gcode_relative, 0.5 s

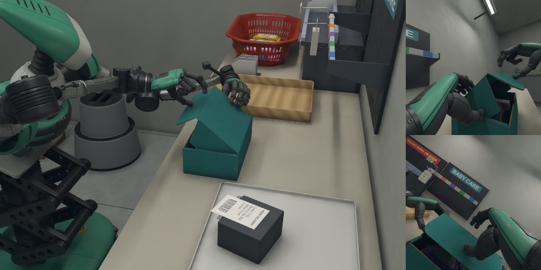R 611 43 974, 71 18 -68, 66 17 73, 47, tips 15 16 124, 23 78 126, 6 78 125, -10 41 66, -21 39 60. L 687 152 899, -6 -88 -48, -58 42 -70, 54, tips 17 -15 125, 21 -84 125, 4 -83 125, -12 -84 122, -27 -86 110. Base. Camera 916 -1106 1521, -21 84 -50, 97 24 0

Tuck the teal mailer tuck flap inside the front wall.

T1 G91 G1 X18.0 Y-0.8 Z-41.7 A0.0 B0.0 C0.0 S46.7
T2 G91 G1 X-0.2 Y0.3 Z-2.2 A0.0 B0.0 C0.0 S65.0
T2 M100 (thumb) -2.2 3.9 -1.1
T2 M100 (index) 0.1 1.3 0.3
